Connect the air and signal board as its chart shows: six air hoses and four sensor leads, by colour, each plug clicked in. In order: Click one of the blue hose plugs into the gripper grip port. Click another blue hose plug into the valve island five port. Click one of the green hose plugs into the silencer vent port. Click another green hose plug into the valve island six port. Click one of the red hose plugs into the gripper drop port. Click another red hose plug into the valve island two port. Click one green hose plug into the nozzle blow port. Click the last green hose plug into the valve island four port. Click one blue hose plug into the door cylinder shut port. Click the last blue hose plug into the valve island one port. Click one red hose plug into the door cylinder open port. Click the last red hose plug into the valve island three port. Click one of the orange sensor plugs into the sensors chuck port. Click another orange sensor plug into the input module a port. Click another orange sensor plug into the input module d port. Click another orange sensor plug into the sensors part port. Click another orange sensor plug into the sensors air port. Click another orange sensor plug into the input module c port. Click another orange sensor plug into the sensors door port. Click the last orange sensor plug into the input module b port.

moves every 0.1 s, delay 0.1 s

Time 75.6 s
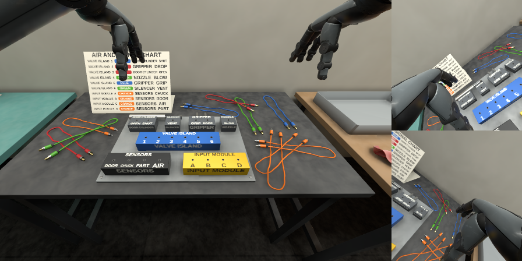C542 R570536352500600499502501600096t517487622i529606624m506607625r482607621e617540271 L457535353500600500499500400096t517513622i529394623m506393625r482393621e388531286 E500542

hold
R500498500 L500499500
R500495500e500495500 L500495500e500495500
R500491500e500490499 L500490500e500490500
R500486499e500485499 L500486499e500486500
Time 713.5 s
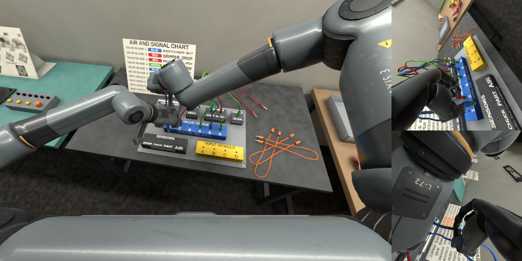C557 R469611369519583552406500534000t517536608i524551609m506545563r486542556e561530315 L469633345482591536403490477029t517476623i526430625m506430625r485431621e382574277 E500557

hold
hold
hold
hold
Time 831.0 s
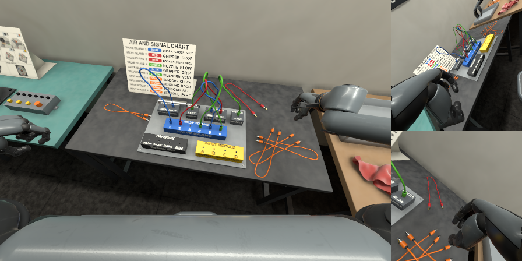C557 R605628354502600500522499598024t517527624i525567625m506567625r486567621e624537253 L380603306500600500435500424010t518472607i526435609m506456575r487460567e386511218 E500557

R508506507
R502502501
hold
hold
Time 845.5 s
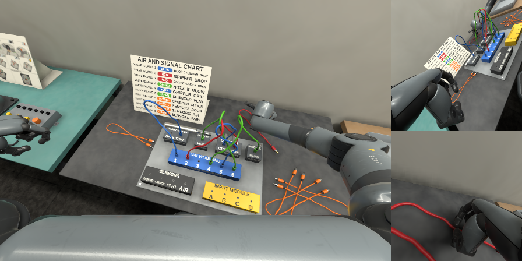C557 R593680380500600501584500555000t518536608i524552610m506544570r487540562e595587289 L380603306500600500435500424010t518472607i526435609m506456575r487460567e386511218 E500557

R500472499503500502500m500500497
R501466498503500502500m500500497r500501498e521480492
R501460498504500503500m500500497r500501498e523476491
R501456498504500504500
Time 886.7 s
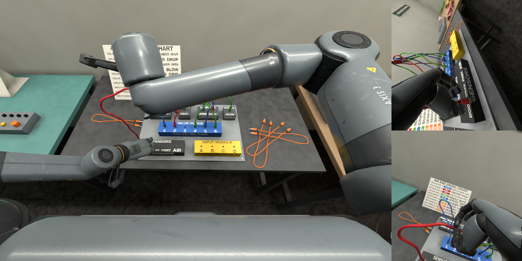C557 R457584342465594504511499599000t518535608i524552609m506545563r486543556e562545317 L442653326479586546408498461024t517474624i525433625m506433625r486432621e374548269 E500557

L500500499
hold
hold
hold
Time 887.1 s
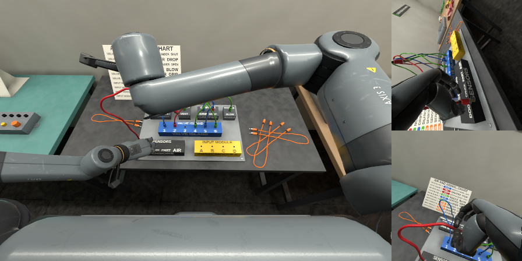C557 R457584342465594504511499599000t518535608i524552609m506545563r486543556e562545317 L442653326479586546408498461024t517474624i525433625m506433625r486432621e374548269 E500557

hold
L499504503
L499508505499500501500e503503509
L498510506e503504510
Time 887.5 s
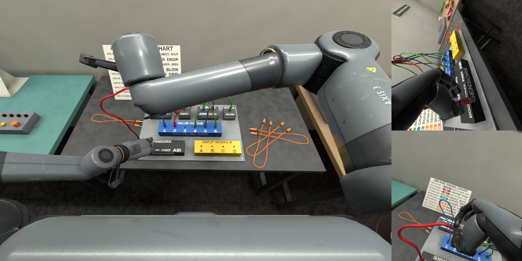C557 R457584342465594505511499599000t518535608i524552609m506545563r486543556e562545317 L442654326479586546408498461024t517474624i525433625m506433625r486432621e374548269 E500557

L498509506499500501500
L498508504
L499505504
hold
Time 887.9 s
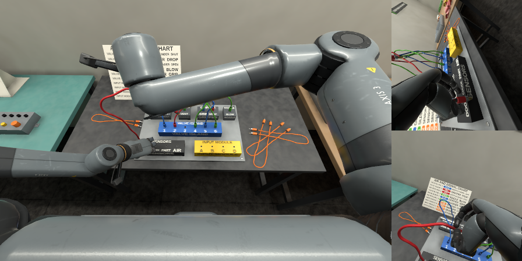C557 R457585342465594504511499599000t518535608i524552609m506545563r486543556e562545317 L441658329478586545408496461024t517474624i525433625m506433625r486432621e375550272 E500557

L500501500
hold
hold
hold
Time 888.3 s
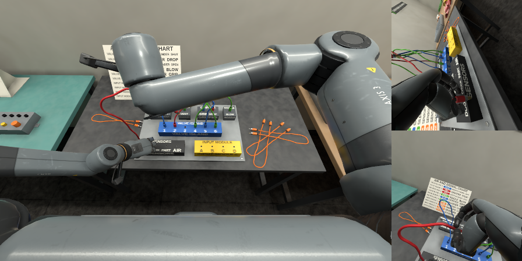C557 R457585342465594504511499599000t518535608i524552609m506545563r486543556e562545317 L441659329478586545408496461024t517474624i525433625m506433625r486432621e376551273 E500557

hold
hold
Lt500499500m500501500r500501500
Lt500494500i500504500m500505500r501506500
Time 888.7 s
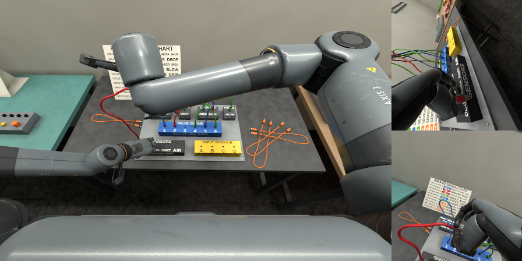C557 R457585342465594504511499599000t518535608i524552609m506545563r486543556e562545317 L441659329478586545408496461024t517474624i525433625m506433625r486432621e376551273 E500557

hold
Lt500495500i500505500m500505500r501506500
Lt500495500i500505500m500506500r501506500
Lt500495500i500505500m500505500r501506500
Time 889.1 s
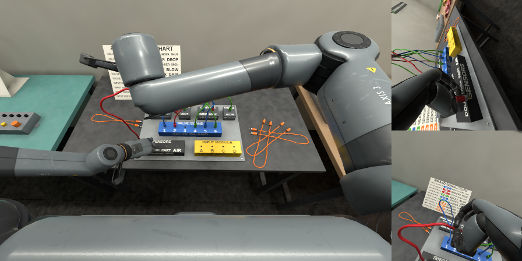C557 R457585342465594504511499599000t518535608i524552609m506545563r486543556e562545317 L441659329478586545408496461013t517468624i525437625m506438625r486439621e376551273 E500557

Lt500495500i500505500m500506500r501506500
Lt500500499i500500499m500506500r501506499
Lt501490497i500505498m500503498r500503499
Lt503475490i499513495m500505496
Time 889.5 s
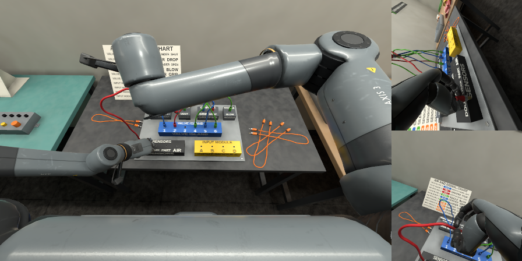C557 R457585342465594504511499599000t518535608i524552609m506545563r486543556e562545317 L441659329478586545408496461009t517467624i525439625m506444626r487446621e375551273 E500557

Lt504465484i498519493m500507495
Lt504468485
Lt505470486i498520492m500510495
Li498521491m500512494
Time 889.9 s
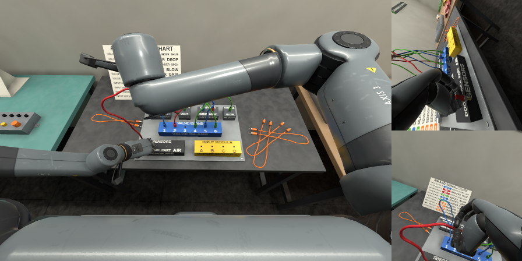C557 R457585342465594505511499599000t518535608i524552609m506545563r486543556e562545317 L441659329478587545408496461005t515462622i525439625m506441625r487447620e376551273 E500557

Lt507471485i498522490
Lt507470485
hold
Lt508470485
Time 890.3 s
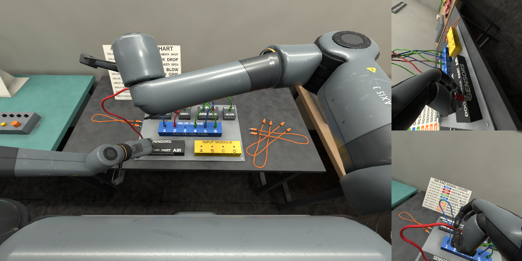C557 R457585342465594504511499599000t518535608i524552609m506545563r486543556e562545317 L441659329478587545408496461004t515461622i525439625m506442625r487447620e376551273 E500557

Lt508469484i498523490
Lm500512494
Lt508468484
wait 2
Lt506477490i499517494m500509496
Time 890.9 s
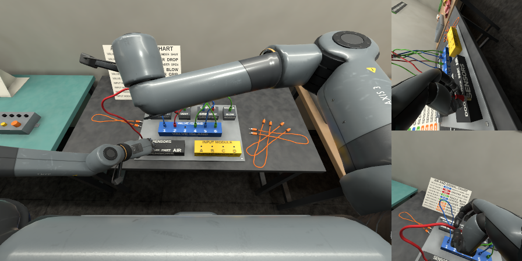C557 R457585342465594505511499599000t518535608i524552609m506545563r486543556e562545317 L441659329478587545408496461004t515462623i525439625m506442625r487447620e376551273 E500557

Lt502493498i500505499m500503499
Lt500501500i500499500m500499500r500499500
Lt500501500i500499500m500499500r500498500
Lt500501499i500498499m500498499r500497500
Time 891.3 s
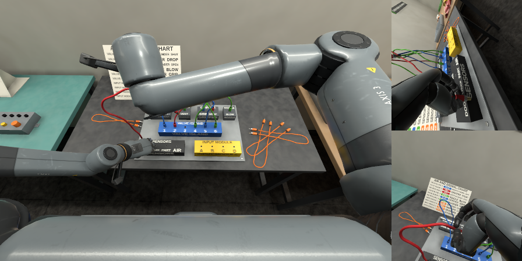C557 R457585342465594505511499599000t518535608i524552609m506545563r486543556e562545317 L441658329478586545408496461007t516463623i525438625m506441625r487446620e376551273 E500557

Lt500502499i500498499m500498499r500497500
Lt500507500i501495500m500494500r499492500
Lt501508501i501495500m500494500r499491500
Lt501506501i500497500m500496500
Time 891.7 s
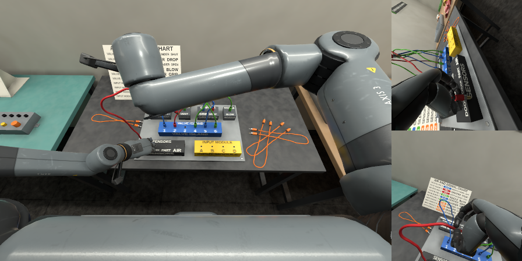C557 R457585342465594504511499599000t518535608i524552609m506545563r486543556e562545317 L441659329478586545408496461013t516466622i525435625m506438624r486442620e376551273 E500557

Li500501500
Li500503500
hold
hold
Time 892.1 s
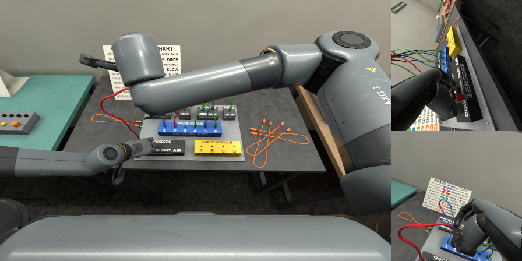C557 R457585342465594504511499599000t518535608i524552609m506545563r486543556e562545317 L441659329478586545408496461022t516472623i525433625m506434625r486435620e376551273 E500557

L501499498
hold
L501499499
hold
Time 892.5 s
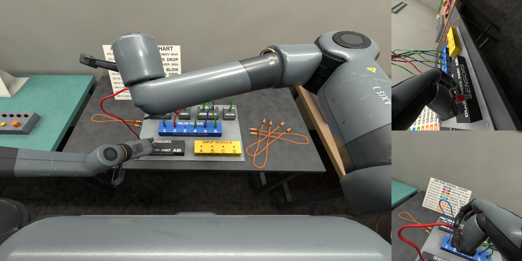C557 R457585342465594504511499599000t518535608i524552609m506545563r486543556e562545317 L441658329478586545408496461021t516472623i525434625m506434625r486435620e375551273 E500557

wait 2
Lt500496500i500505500m500505500r500504501
hold
Li500505500m500505500r500504500
Lt500496500i500505500m500505500r501506500
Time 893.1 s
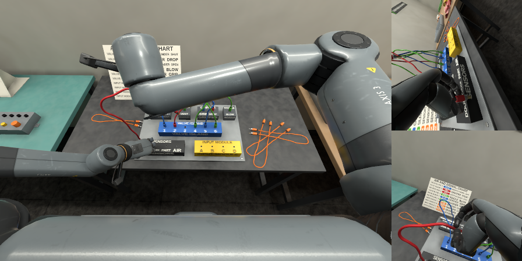C557 R457585342465594504511499599000t518535608i524552609m506545563r486543556e562545317 L441658329478586545408496461015t517470623i525438625m506438625r486437621e376551273 E500557

Li500505500m500505500r501506500
Lt500499500i499506500m500505500
Lt501493498i500505498m500502499r500505500
Lt503478492i499511495m500505497
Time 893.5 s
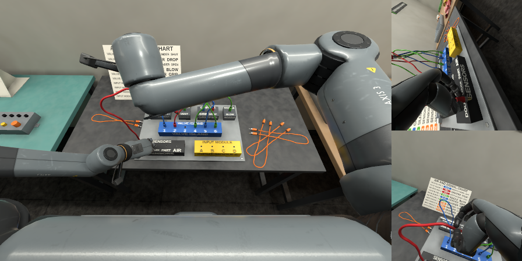C557 R457585342465594504511499599000t518535608i524552609m506545563r486543556e562545317 L441658329478586545408496461010t516468624i524442625m506442625r487444621e375551273 E500557

Lt505465484i499517491m500508495
Lt505464482i498519490m500510494
Lt506466483i498521490m500513494r500501500
Lt506468484
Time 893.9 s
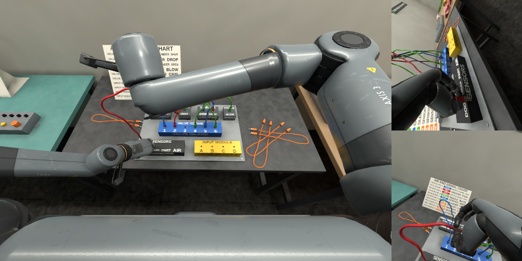C557 R457585342465594504511499599000t518535608i524552609m506545563r486543556e562545317 L441658329478586545408496461005t515464622i524443624m506440625r487447621e376551273 E500557

Lm500515493
hold
hold
hold
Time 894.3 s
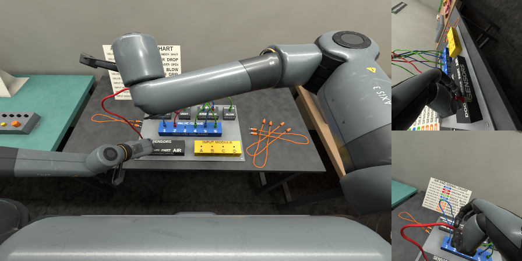C557 R457585342465594504511499599000t518535608i524552609m506545563r486543556e562545317 L441658329478586545408496461005t515463622i524443624m506440625r487448621e375551273 E500557

hold
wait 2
R496491491500503500500 L499490500t508468484
R490483483500506500500 L497480502
R484480486500507500500 L493478509502500499500
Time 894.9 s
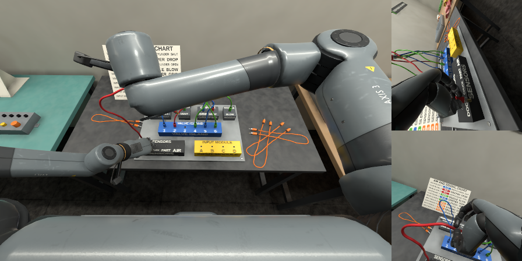C557 R455582339465594505514499599000t518535608i524552609m506545563r486543556e561545317 L440655329478586545408496461005t515463622i524443624m506440625r487448621e375550272 E500557

R479483496500507500500 L488481518504499498500
R474488509500507499500 L483486530506499497500
R471492518500507500500e465490497 L480491539506499496500e498504495
R473495522500507500500e470492496 L482495542506499496500
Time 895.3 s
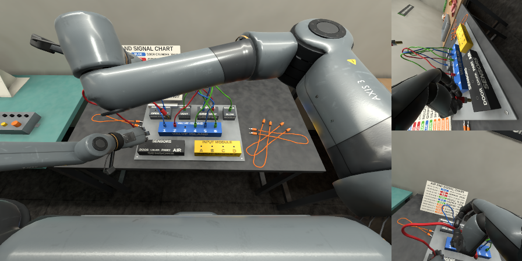C557 R446576340467594509524499597000t518535608i524552609m506545563r486543556e548541318 L435648339480584551408502460005t515463622i524443624m506440625r487448621e373546268 E500557

R478497523500507500500e472495496 L486497543506499497500
R485499524500507501500e477497495 L491498544507499498500
R491501525501507501500 L498498547507499497500
R497503526501507500500 L505500547507499497500t508468485m500516492
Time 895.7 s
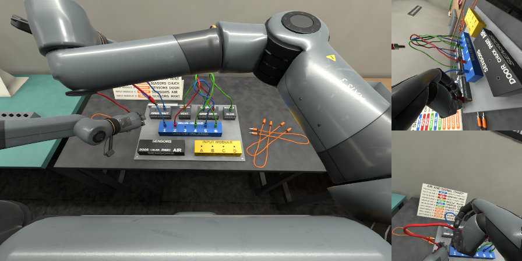C557 R437574350468594512535500594000t518535608i524552609m506545563r486543556e536537316 L430646359484579559409511460005t515463622i524443624m506440625r487448621e375550271 E500557

R501505526500507500500 L509503546507499497500
R505509523500507501500 L514507542506499497500
R508512517501507501500 L518509538506499497500
R509514509501507500500 L518512530505499498500
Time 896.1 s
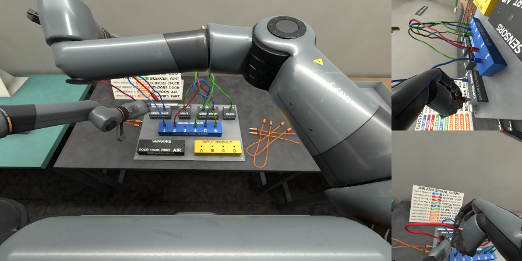C557 R438577361469594515545500590000t518535608i524552609m506545563r486543556e531539314 L435647379487574566410519460005t516464623i524443624m506441625r487448621e382555284 E500557

R507515502500507500500 L516514522504499499500
R505515501 L511514513
R503514502 L505514506
R501511501e502502501 L502513502
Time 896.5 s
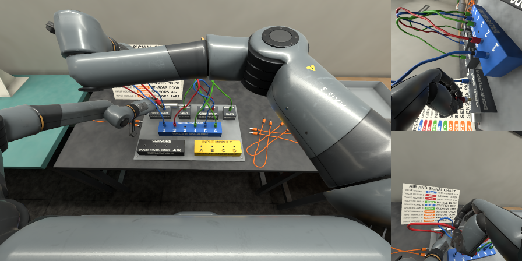C557 R441584363470594518551500586000t518535608i524552609m506545563r486543556e531542315 L441653388487571570411523460005t516464623i524443624m506441625r487448621e389564292 E500557

R500509500 L501509500
R500505500 L500507498
hold
R500501502500501500500 L500507500
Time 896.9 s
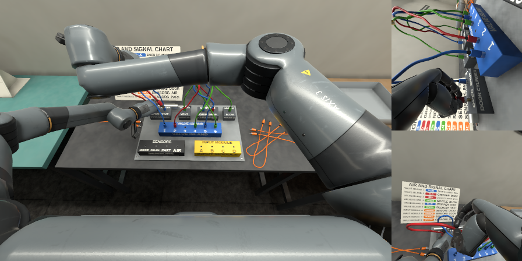C557 R441589363470594518551500586000t518535608i524552609m506545563r486543556e531545316 L441656389487570570411523461005t516464622i524443624m506441625r487448621e391568294 E500557

hold
hold
R501500502
hold
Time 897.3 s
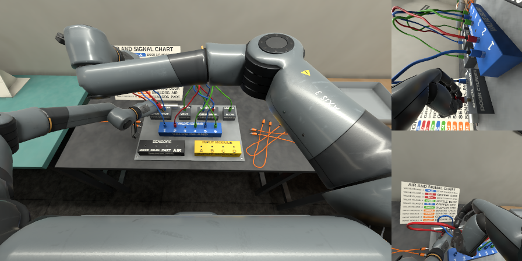C557 R441589363471594518552499585000t518535608i524552609m506545563r486543556e531545315 L441656389487570570411523461005t515464622i524443624m506441625r487448621e391568294 E500557

hold
hold
Lt509468484i498520491m500516491
hold
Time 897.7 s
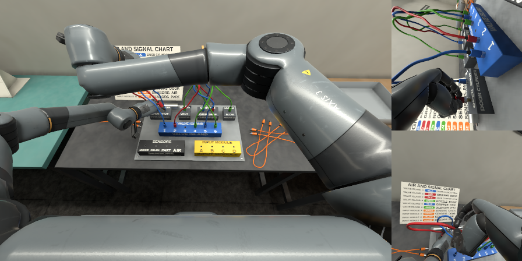C557 R441589363471594518552500585000t518535608i524552609m506545563r486543556e532545315 L441656389487570570411523461005t515464622i524443624m506441625r487448621e391568294 E500557

hold
hold
hold
hold
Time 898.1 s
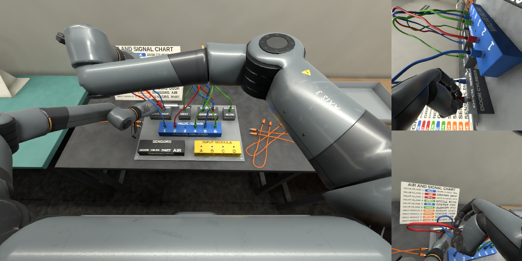C557 R441589364471594518552499585000t518535608i524552609m506545563r486543556e532545316 L441656389487570570411523461005t516464623i524443624m506441625r487448621e391568294 E500557

R499501501
hold
hold
L499507500
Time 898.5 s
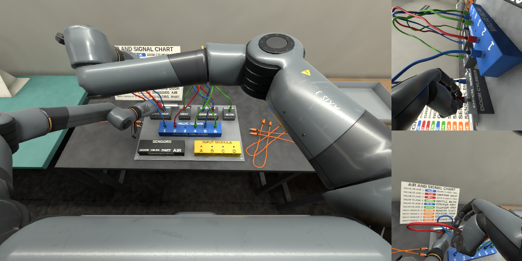C557 R441589363471594518552499585000t518535608i524552609m506545563r486543556e531545315 L441656389487570570411523461005t516464623i524443624m506441625r487448621e391568294 E500557

hold
hold
hold
hold
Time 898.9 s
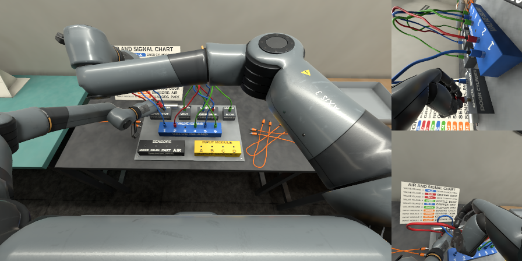C557 R441589363471594518552499585000t518535608i524552609m506545563r486543556e531545315 L441656389487570570411523461005t516464623i524443624m506441625r487448621e391568294 E500557

hold
hold
hold
hold
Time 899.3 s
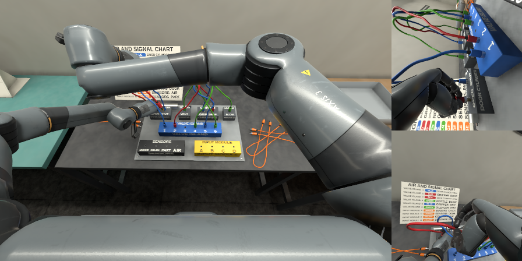C557 R441589363471594518552499585000t518535608i524552609m506545563r486543556e531545315 L441656389487570570411523461005t516464623i524443624m506441625r487448621e391568294 E500557

L501503501493499502500
L502499503488498504500
L502500504491498503500
L502502503
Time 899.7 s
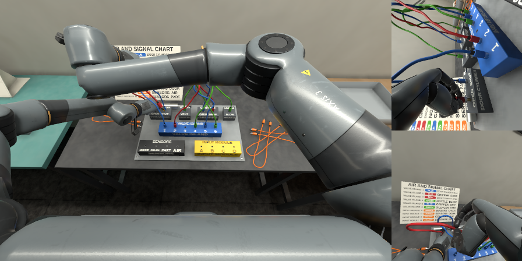C557 R441589363471594518552500585000t518535608i524552609m506545563r486543556e532545315 L442656389483576563411516457005t517464623i524443625m506442624r487448621e393564296 E500557

R500499500 L501503502
L501503502
L501503502
L501503504
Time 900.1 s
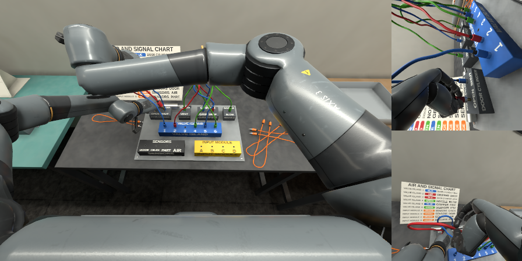C557 R441588363471594518552499585000t518535608i524552609m506545563r486543556e531545315 L442656390483577562411515456005t517464623i524443624m506442624r487448621e394562298 E500557

L501504505
L501504504
L501505501
R500501501 L500506499
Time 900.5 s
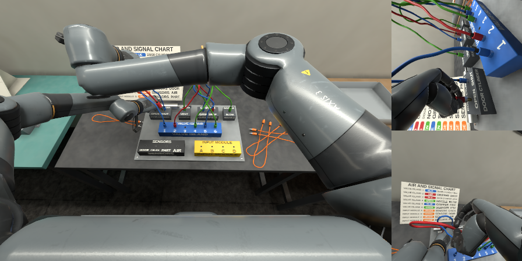C557 R441588363471594518552500585000t518535608i524552609m506545563r486543556e531545315 L442656392483577562411515456005t517464623i524443624m506441625r487448621e395562299 E500557

R500501502 L500507499
L500508499
hold
hold
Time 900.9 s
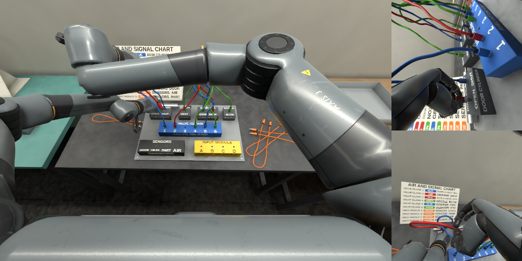C557 R441589363471594518552499585000t518535608i524552609m506545563r486543556e531545315 L442656392483577562411515457005t517464622i524443624m506441625r487448621e395563299 E500557

hold
hold
R499501502 L499508499
hold
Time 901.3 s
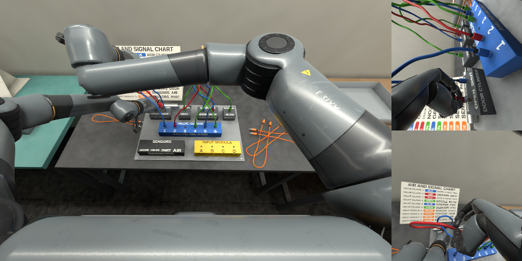C557 R441589363471594518552499585000t518535608i524552609m506545563r486543556e531545315 L442656392483576562411515457005t517464622i524443624m506441625r487448621e395563299 E500557

hold
hold
hold
Lt507469485
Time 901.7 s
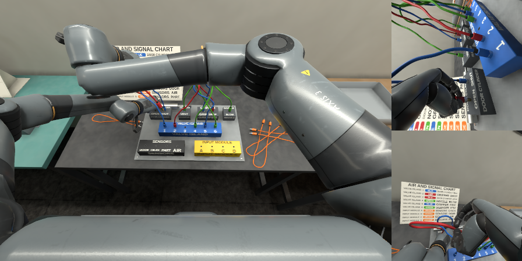C557 R441589363471594518552499585000t518535608i524552609m506545563r486543556e531545315 L442656391483576562411515457005t517464622i524443624m506441625r487448621e395563299 E500557

hold
hold
hold
hold
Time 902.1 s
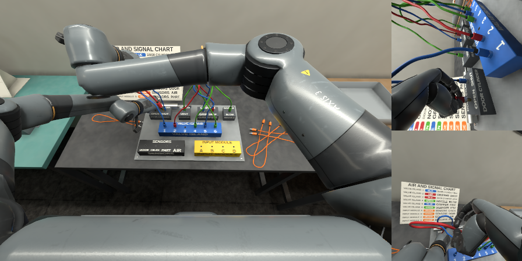C557 R441589363471594518552499585000t518535608i524552609m506545563r486543556e531545315 L442656391483576562411515457005t516464622i524443624m506441625r487448621e395563299 E500557

hold
hold
hold
hold
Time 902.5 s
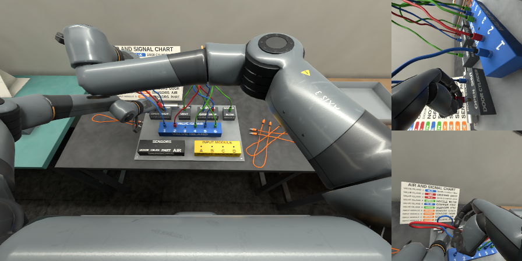C557 R441588363471594518552499585000t518535608i524552609m506545563r486543556e531545315 L442656391483576562411515457005t516464622i524443624m506441625r487448621e395563299 E500557

L499503498500500500500
L499499497501500501500
L500499495502500501500
L500499493502500500500
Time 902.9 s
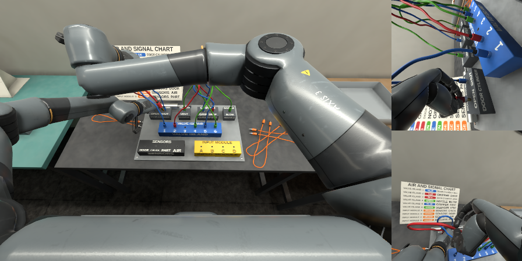C557 R441589363471594518552500585000t518535608i524552609m506545563r486543556e531545315 L442655390482576563411515457005t517464623i524443625m506442624r487448621e393564296 E500557

L499500494502500500500
L500501498
L501502502
L501502505
